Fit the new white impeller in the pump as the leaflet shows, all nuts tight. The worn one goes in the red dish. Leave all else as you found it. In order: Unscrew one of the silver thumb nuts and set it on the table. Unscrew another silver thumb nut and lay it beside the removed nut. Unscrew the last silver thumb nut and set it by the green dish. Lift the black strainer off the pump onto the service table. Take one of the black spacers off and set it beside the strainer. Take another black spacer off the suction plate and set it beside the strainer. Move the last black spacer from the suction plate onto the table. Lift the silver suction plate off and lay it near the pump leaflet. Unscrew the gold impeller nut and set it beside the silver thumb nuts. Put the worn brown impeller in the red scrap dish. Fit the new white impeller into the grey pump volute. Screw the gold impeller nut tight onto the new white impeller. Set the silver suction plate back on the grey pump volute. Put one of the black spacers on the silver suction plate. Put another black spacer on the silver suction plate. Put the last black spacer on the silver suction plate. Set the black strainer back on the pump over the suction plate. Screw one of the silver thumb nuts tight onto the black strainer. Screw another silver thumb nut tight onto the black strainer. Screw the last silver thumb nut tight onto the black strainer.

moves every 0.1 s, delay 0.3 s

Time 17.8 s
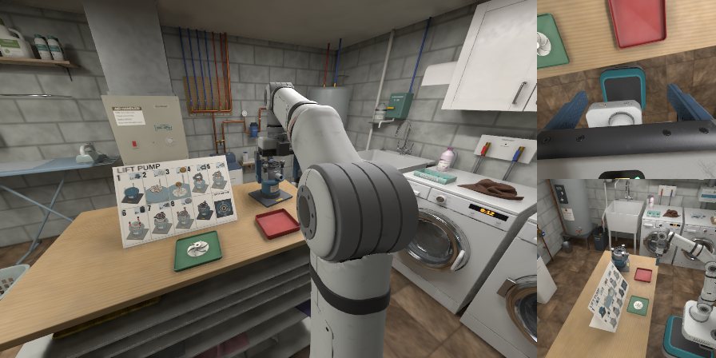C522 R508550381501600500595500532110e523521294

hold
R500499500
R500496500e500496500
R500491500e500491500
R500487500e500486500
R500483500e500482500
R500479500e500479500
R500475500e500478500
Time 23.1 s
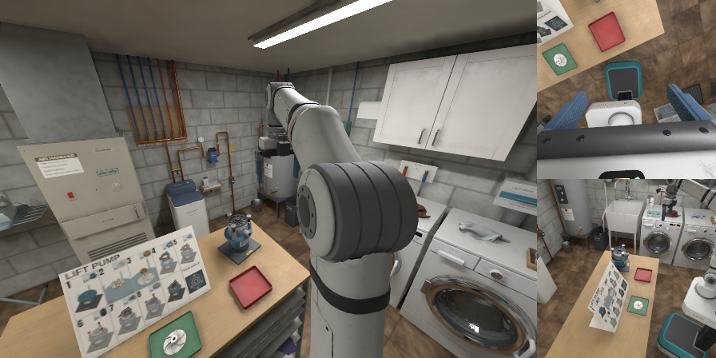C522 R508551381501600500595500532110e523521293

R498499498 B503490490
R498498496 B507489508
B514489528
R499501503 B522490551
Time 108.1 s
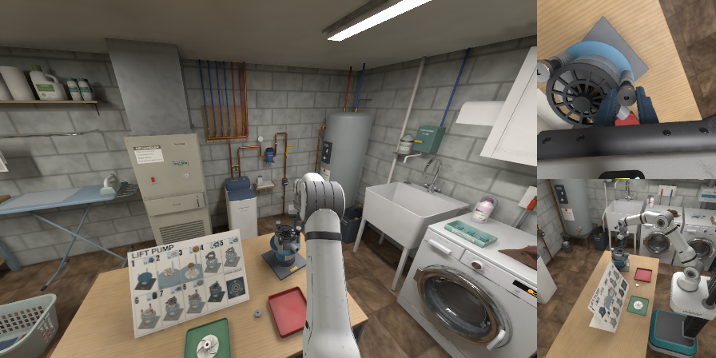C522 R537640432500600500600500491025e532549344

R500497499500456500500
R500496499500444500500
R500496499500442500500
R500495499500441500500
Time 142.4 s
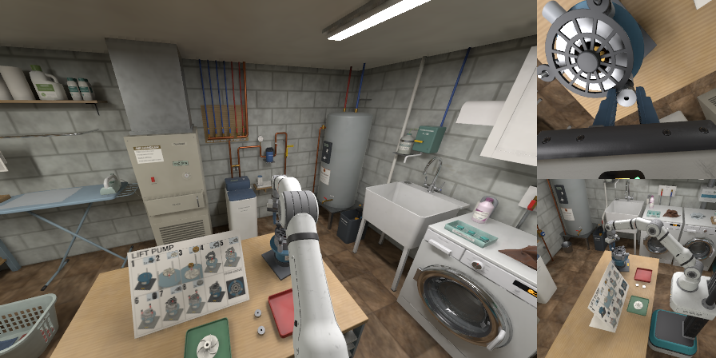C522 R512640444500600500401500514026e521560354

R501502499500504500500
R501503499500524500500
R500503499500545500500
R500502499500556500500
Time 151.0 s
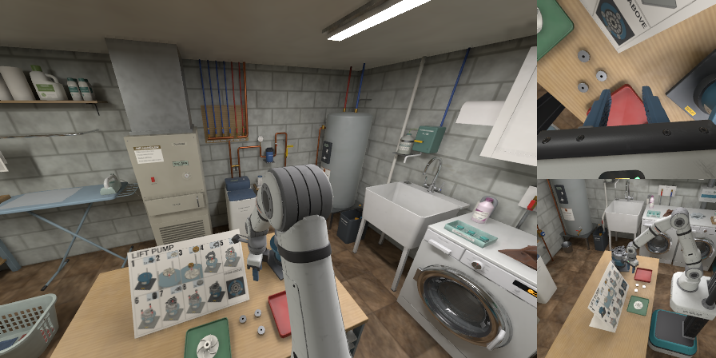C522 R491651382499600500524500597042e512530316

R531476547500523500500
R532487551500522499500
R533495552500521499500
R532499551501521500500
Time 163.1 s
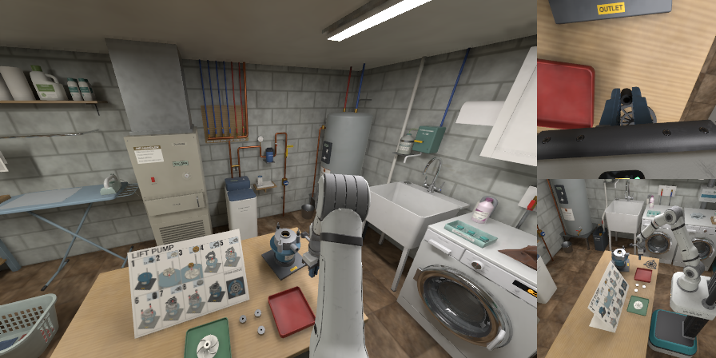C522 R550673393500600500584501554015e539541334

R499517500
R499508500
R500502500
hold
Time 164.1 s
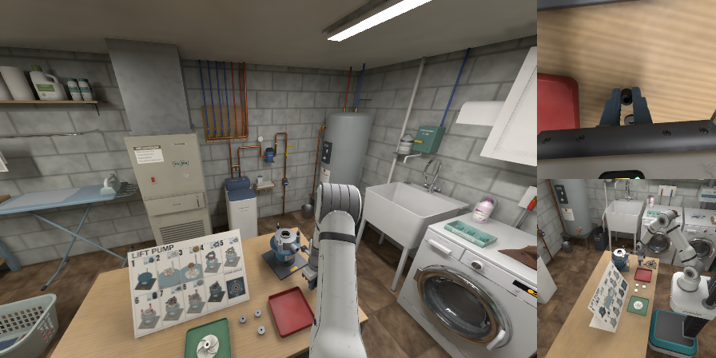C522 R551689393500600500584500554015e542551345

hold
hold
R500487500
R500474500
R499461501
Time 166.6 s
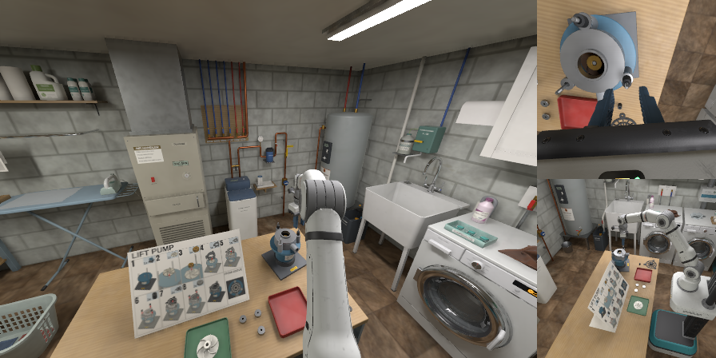C522 R537634432500600500584500554034e532547343

R500522501
R500521500
R500518500
R501510500
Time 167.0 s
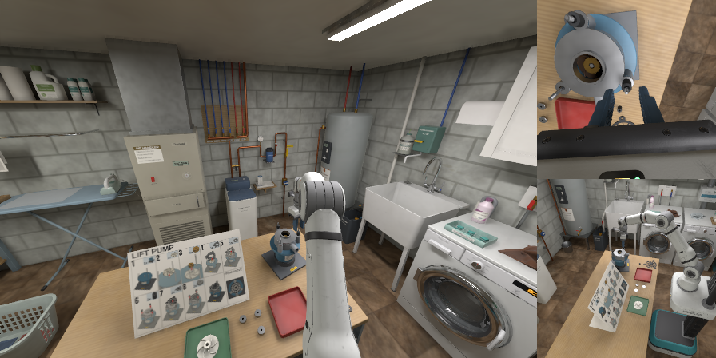C522 R537639432500600500584500554034e532549344

hold
hold
R500499499500500500466
hold
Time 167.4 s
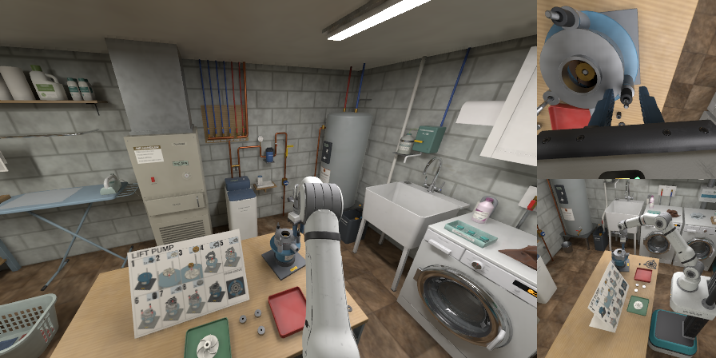C522 R537647432500600500584500554034e532551346

hold
R500500500
hold
hold
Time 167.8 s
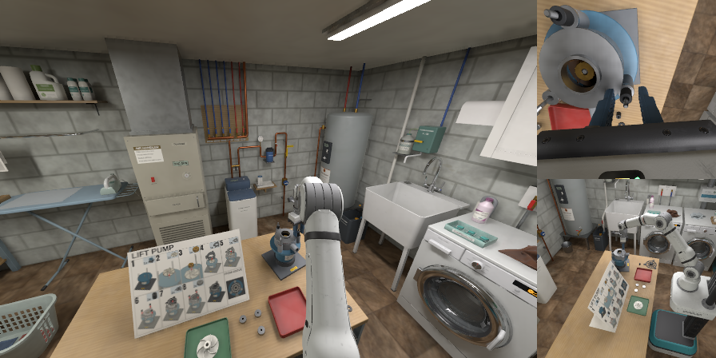C522 R537646432500600500584500554027e532551346

hold
hold
R500487500
R500473500
R501464498
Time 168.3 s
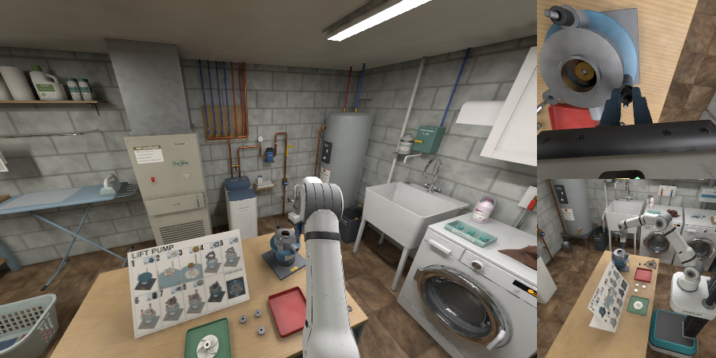C522 R537646432500600500584500554015e532551346

R504465494
R513476482
R523490470
R532502459
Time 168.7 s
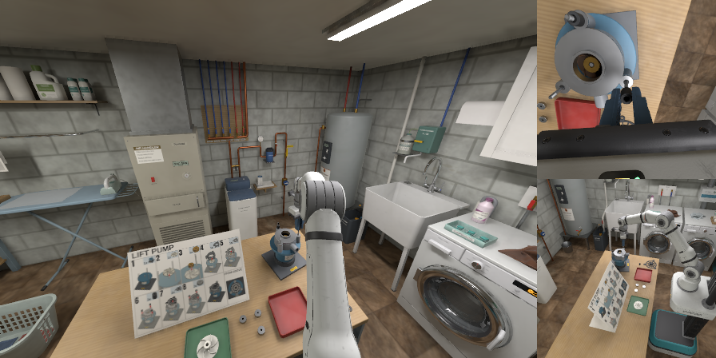C522 R538636431500600500584500554015e532548344

R535510455
R532525458
R526540465
R521551473
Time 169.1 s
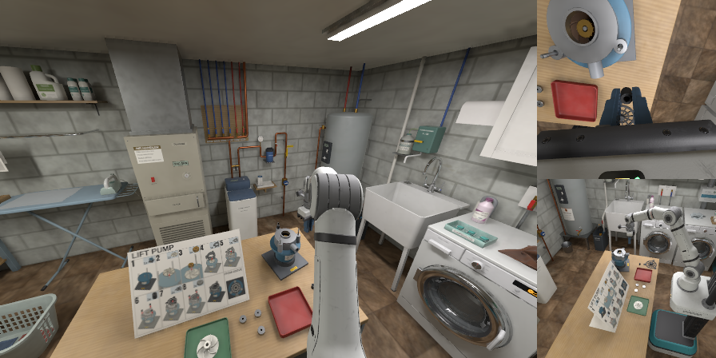C522 R548633419500600500584500554015e535540334

R517556478
R515558480
R514558481
R512558484
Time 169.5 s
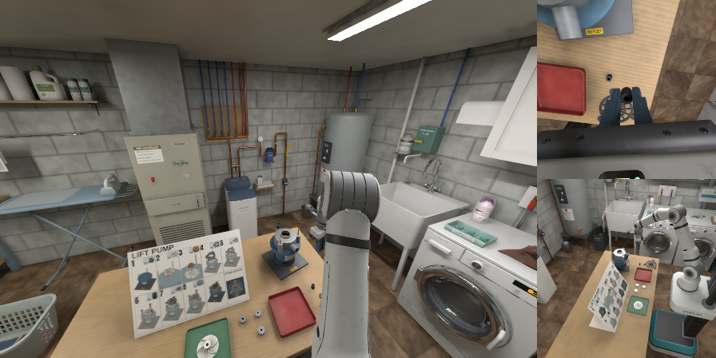C522 R559650405500600500584500554015e540537329

R509556488
R505547494
R502536498
R500524500
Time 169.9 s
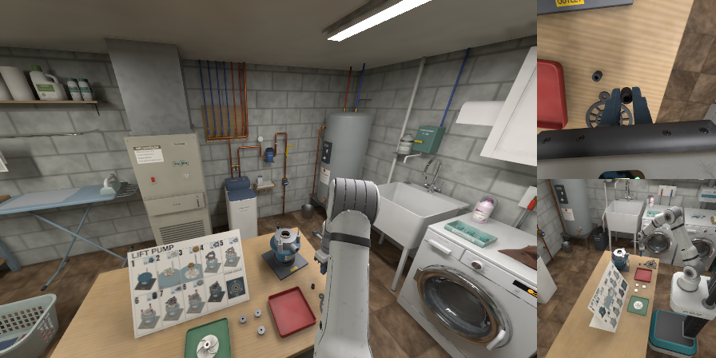C522 R564674398500600500584500554015e546544337

R500515500
R500507500
hold
hold
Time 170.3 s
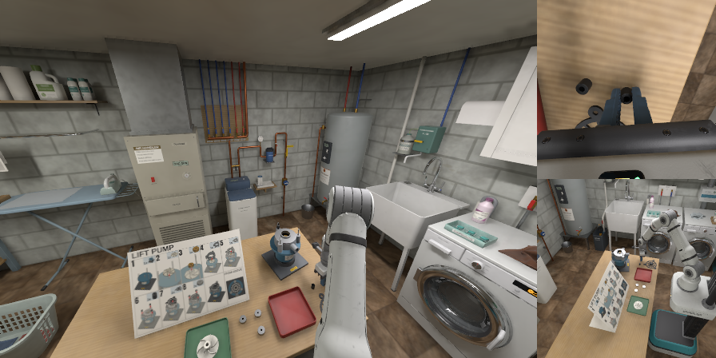C522 R565688397500600500584500554015e550553345

R500501500500500500510
R500500500500500500509
hold
hold
hold
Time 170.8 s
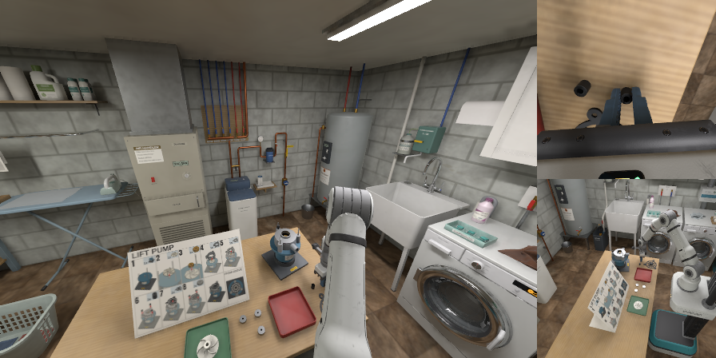C522 R565689397500600500584500554015e550554345

hold
hold
hold
hold
hold
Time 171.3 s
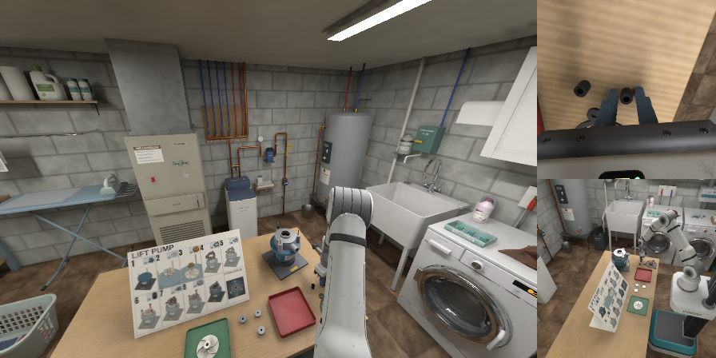C522 R565689397500600500584500554024e550554345

R500487500
R500474500
R498461502
R495455504500500500510
R490449509
R486445513
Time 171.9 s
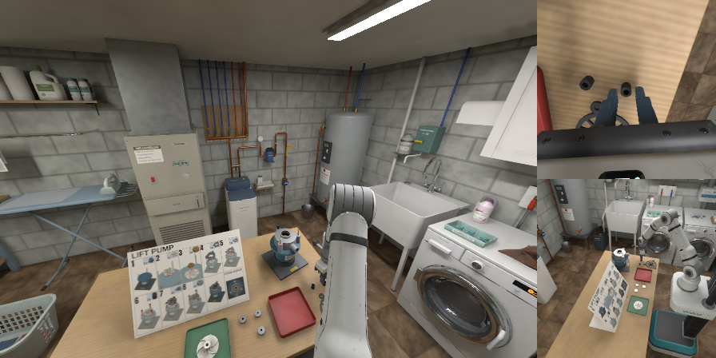C522 R565682397500600500584500554024e549551343

R484444515
R483445516
R481447518
R478450521
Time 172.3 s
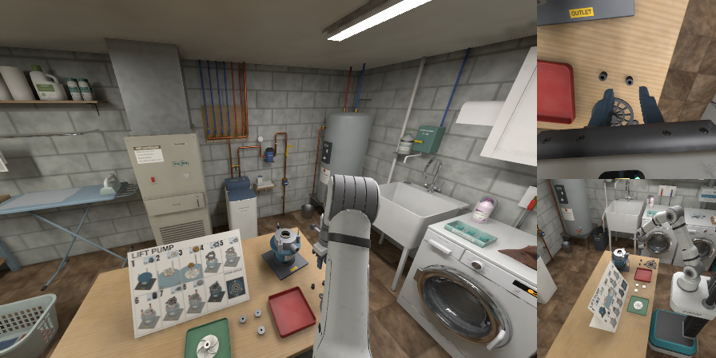C522 R560660401500600501584500554034e544541334

R471461527
R464473534
R458487539
R456496541
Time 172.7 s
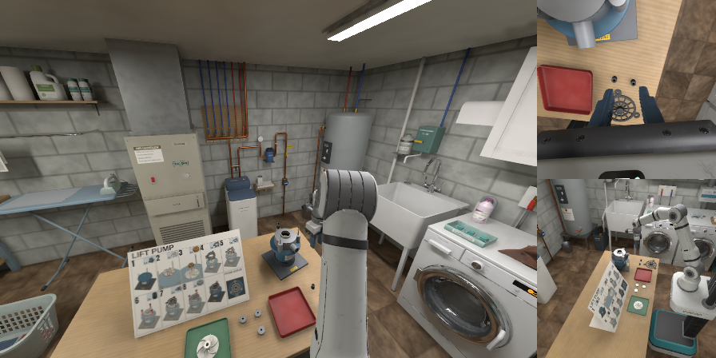C522 R552639409500600500584499554034e538536328

R456500541
R457501541
R457501540
R460500538
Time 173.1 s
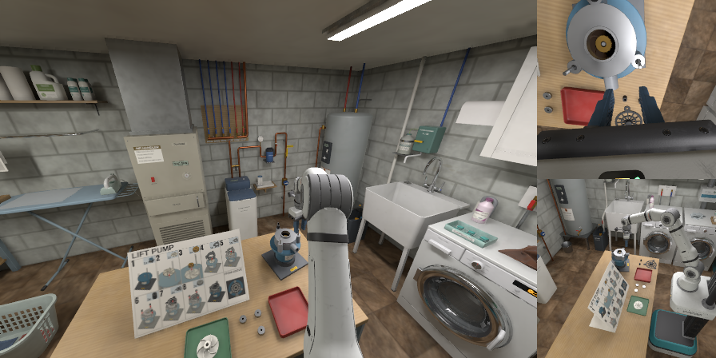C522 R534633425501600500584500554034e531541336

R468500530
R478500521
R489500510
hold
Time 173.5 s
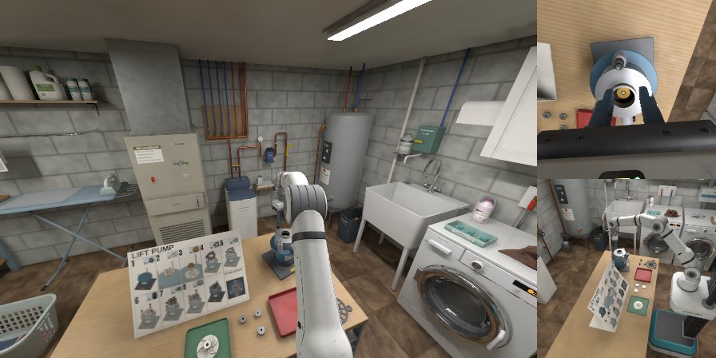C522 R517634441501600500584500554034e524553348

hold
hold
R500507500
R500516500
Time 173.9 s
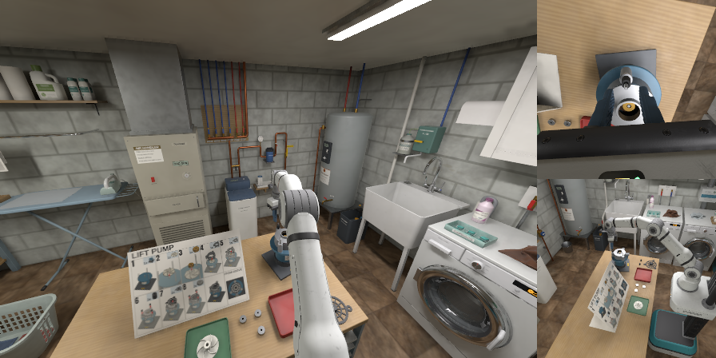C522 R513634445500600500584500554034e521559353

R500522500
R500522500
R500520500
R500517500
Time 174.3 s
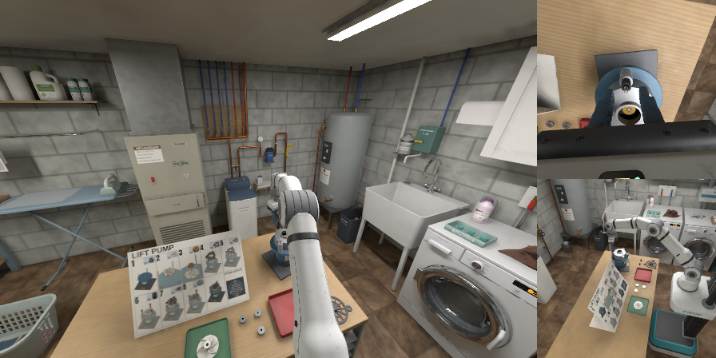C522 R513638445500600500584500554034e521559353

R500510500
hold
hold
R500500499500500500466
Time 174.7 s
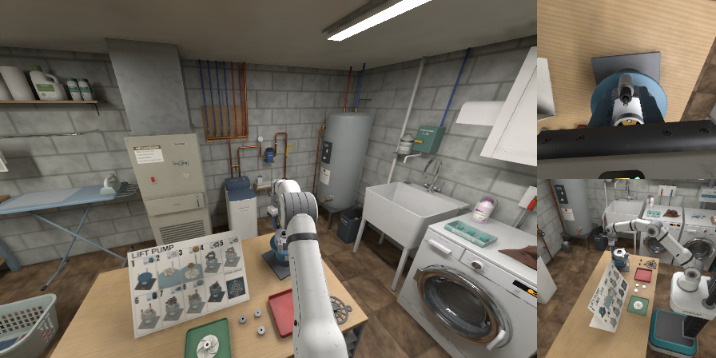C522 R513646445500600500584500554034e521562355

hold
hold
hold
hold
hold
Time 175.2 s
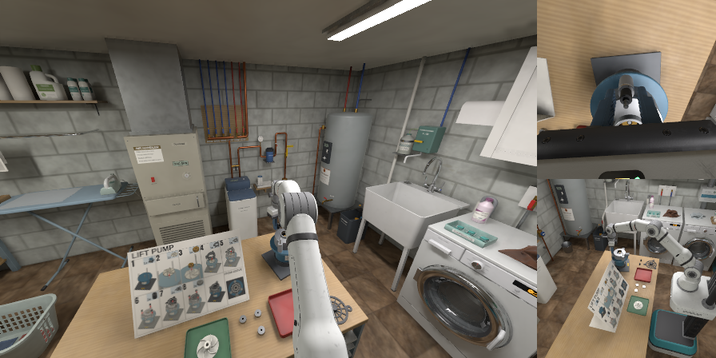C522 R512647445500600500584500554025e521562355

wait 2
R500487500
R501473500
R502464499
R506465496
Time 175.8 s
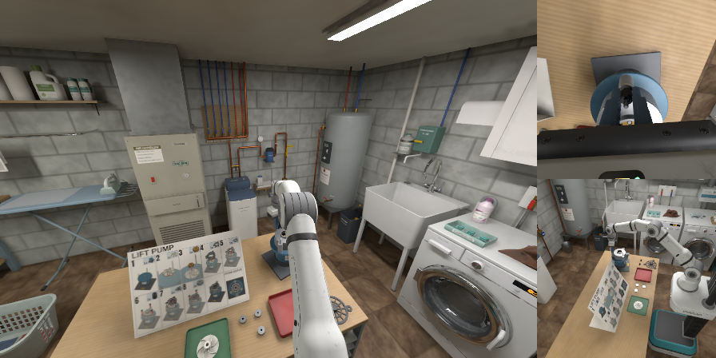C522 R512646445500600500584500554015e521562355

R518476489
R530489480
R542497472
R549499468
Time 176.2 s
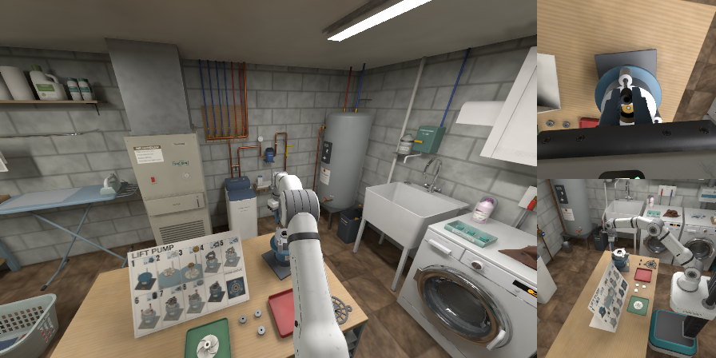C522 R514634444500600501584499554015e521558352

R552500467
R552500467
R551504467
R549510467
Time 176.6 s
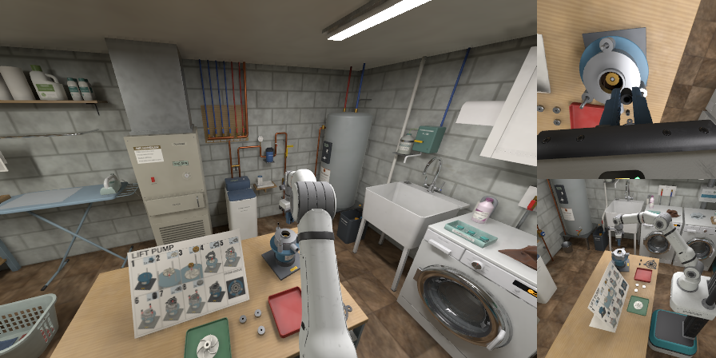C522 R529631434500600501584500554015e529548344

R542525472
R533540479
R523552486
R517557490
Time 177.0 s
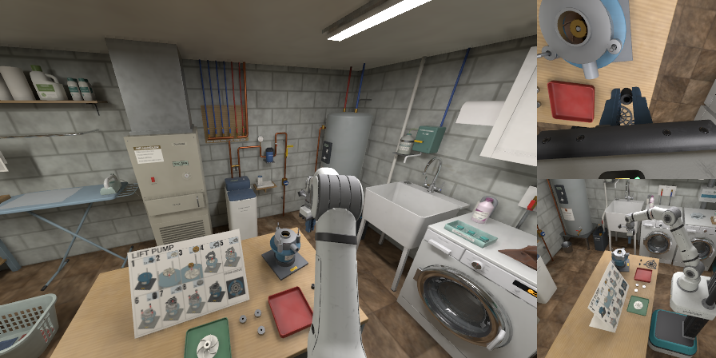C522 R551633421500600501584500554015e537541334

R514559491
R513559492
R510559493
R507556495
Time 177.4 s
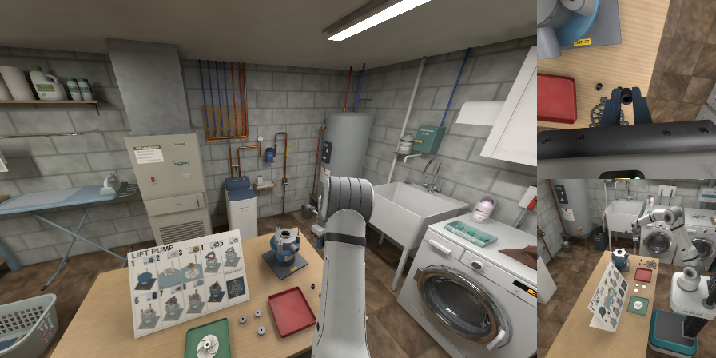C522 R562653414500600500584500554015e543544337

R504546497
R502534499
R500522500
R500515500
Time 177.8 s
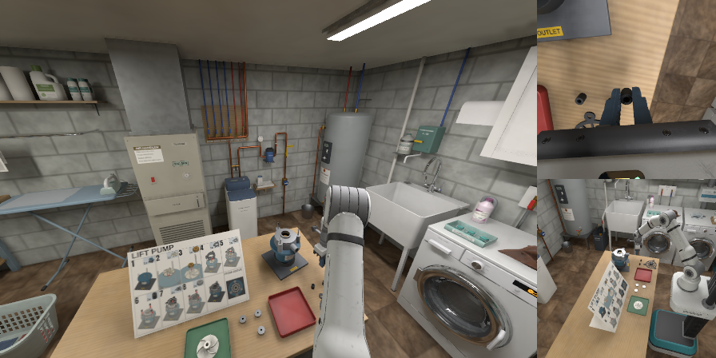C522 R566678411500600500584500554015e548554346

R500508500
hold
hold
R500501500500500500510
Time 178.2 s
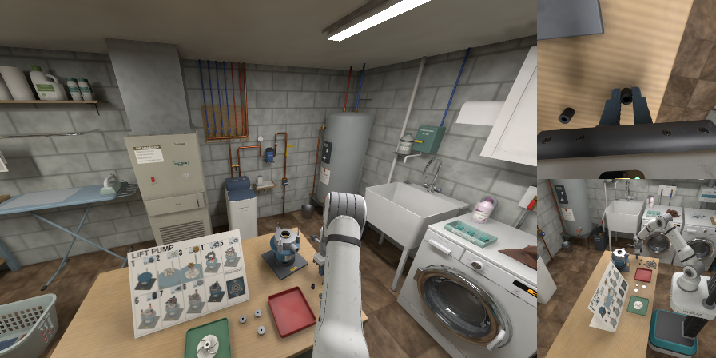C522 R567689411500600500584500554015e550560351

R500500500500500500509
hold
hold
hold
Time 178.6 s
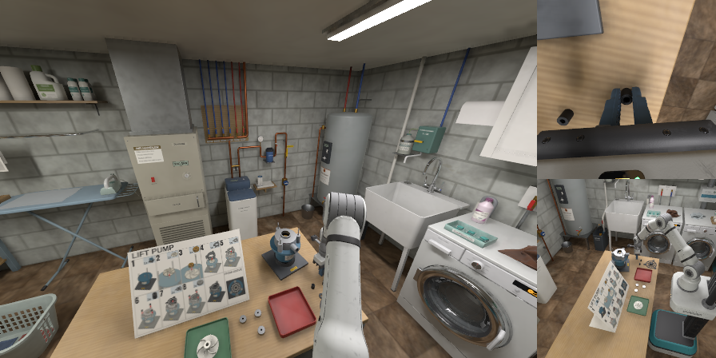C522 R567689411500600500584500554017e550561351

hold
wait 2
R500486500
R500471500
R497456501
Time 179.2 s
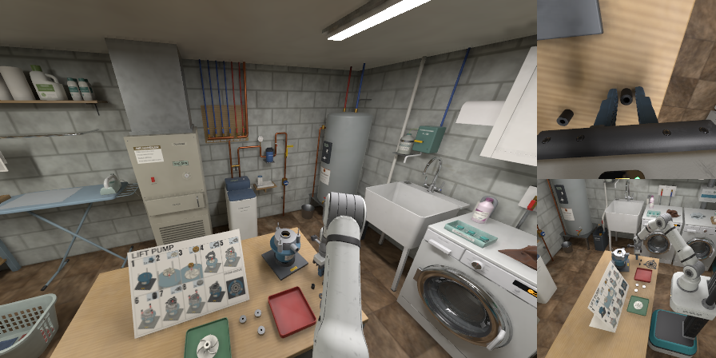C522 R567689411500600500584500554024e550561351

R494449501500500500540
R490442504500500500540
R487439506500500500540
R485437507500500500540
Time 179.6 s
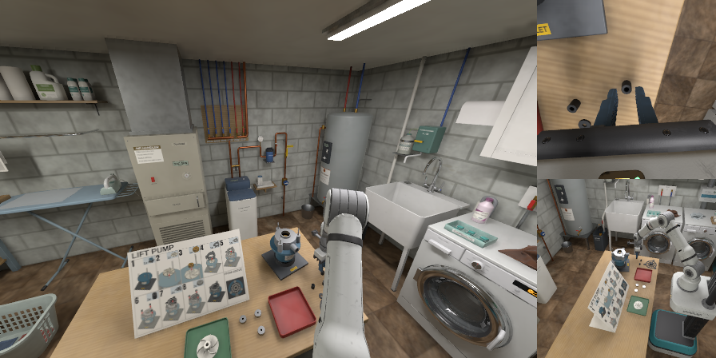C522 R566679411500600500584500554024e548555347

R483439508499500500536
R475445512
R465454516
R454471521
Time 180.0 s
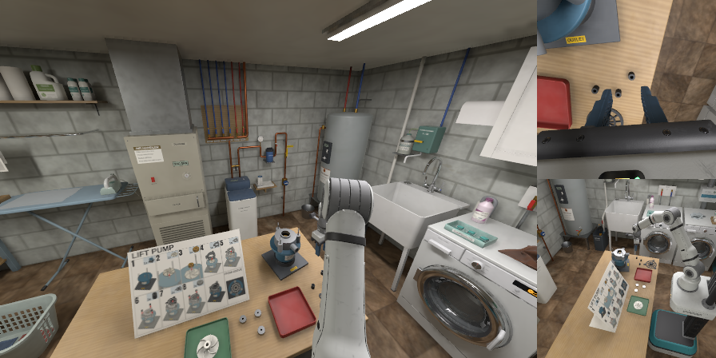C522 R561654413500600501584499554043e543544337

R446486525500500501500
R443497527
R445500526
R456500521
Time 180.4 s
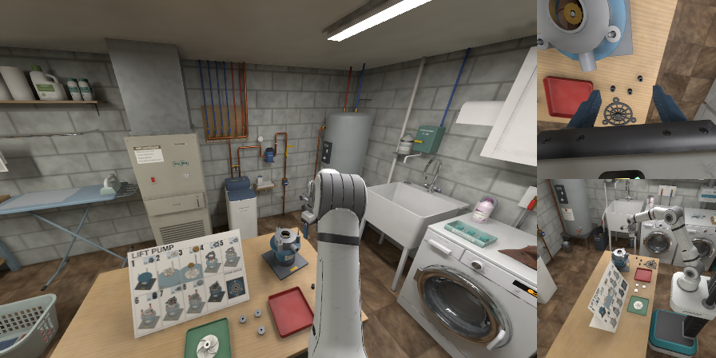C522 R547634419501600500584499554070e536540334

R469500514
R484500507
hold
hold
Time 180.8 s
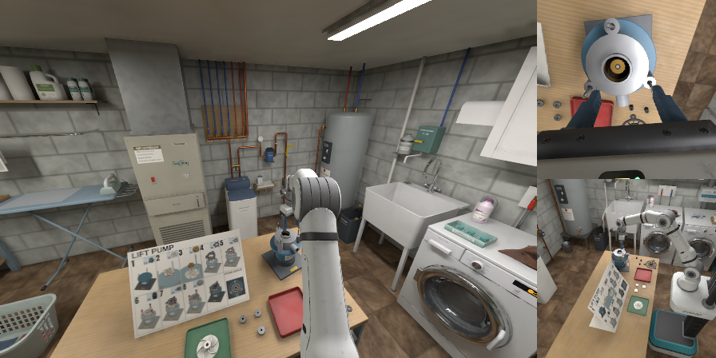C522 R525634429500600500584500554070e527545341

hold
hold
R500508500
R501517500
